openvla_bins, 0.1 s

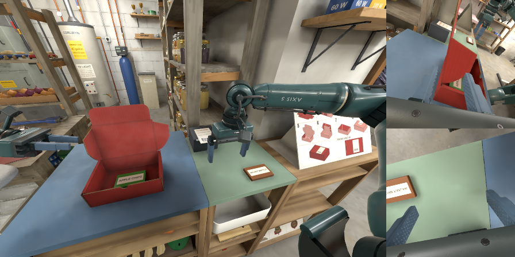R 115 91 434, -1 86 51, -97 12 -22, 110. L -396 46 413, 93 9 35, 30 33 -90, 41. Base. Camera 406, 0 -86 -51

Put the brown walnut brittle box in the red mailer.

148 128 130 128 128 128 255 128 128 128 128 128 128 96 128 128 128
